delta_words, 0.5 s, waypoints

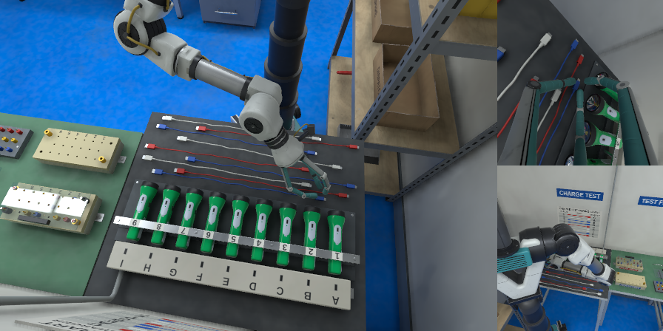R 198 758 272, 60 70 -39, -17 -37 -91, 21, tips 0 -17 199, 15 8 199, -14 8 200. Base. Camera 1594, 0 91 42, 100 0 0

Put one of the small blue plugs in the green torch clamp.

R right 4 down 26 near 15 cw 2 open 1t500500500i501500500m500500500 B500500500
